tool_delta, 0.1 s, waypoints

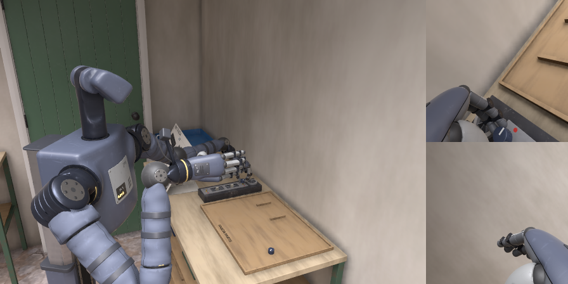R 29 362 877, 37 14 92, 93 -11 -36, 96, tips 15 -12 123, 21 106 124, 4 106 125, -13 107 122, -28 104 102. L 164 799 1585, 3 100 -4, -100 3 6, 16, tips 15 -30 124, 23 -61 126, 6 -61 125, -10 -43 56, -22 -42 51. Base. Camera 871, 0 35 94, 100 0 0

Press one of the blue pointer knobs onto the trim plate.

R500501499 L498499505500500500485t502484495i498510497m500508497r500500500l500500500 B500500500
